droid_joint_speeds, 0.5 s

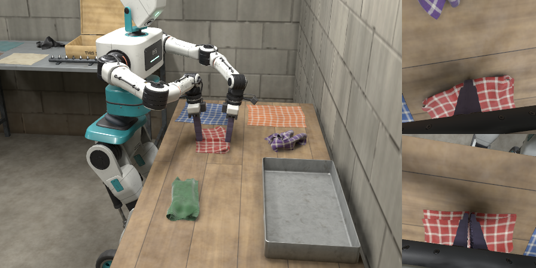R joints 83 36 -95 121 73 -84 76, 382 -105 15, 12 2 -99, -18 98 0, 6. L joints 85 -12 -96 43 97 -86 -115, 503 -82 14, -12 -3 -99, 18 -98 1, 0. Torso joints 329. Base. Camera 914 -1910 876, -25 88 -41, 96 28 0

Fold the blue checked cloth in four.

[0.04, 0.00, 0.04, 0.02, 0.06, -0.04, 0.00, 0.94, 0.04, 0.02, 0.03, 0.05, 0.01, -0.04, 0.05, 0.98, 0.000, 0.000, 0.000, 0.000]
